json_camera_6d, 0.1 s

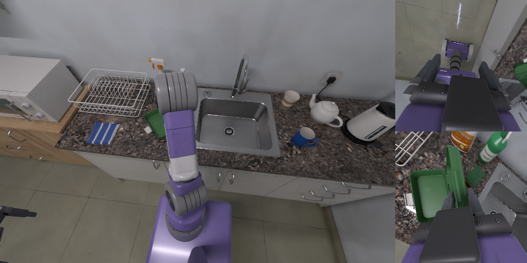R -149 -163 884, -12 -11 99, 77 -63 3, 33. L -456 263 393, 0 54 84, 12 -84 53, 94. Camera 841, 0 -54 -84
{"right": {"position": [-0.149, -0.163, 0.884], "rotation": [-0.621, -0.768, -0.157, 0.775, -0.632, 0.026], "gripper": 0.033}, "left": {"position": [-0.456, 0.263, 0.393], "rotation": [-0.993, -0.102, 0.065, 0.121, -0.839, 0.531], "gripper": 0.094}}

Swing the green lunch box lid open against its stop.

{"right": {"position": [-0.132, -0.171, 0.894], "rotation": [-0.573, -0.805, -0.153, 0.795, -0.591, 0.136], "gripper": 0.059}, "left": {"position": [-0.456, 0.263, 0.393], "rotation": [-0.993, -0.102, 0.065, 0.121, -0.838, 0.532], "gripper": 0.094}}
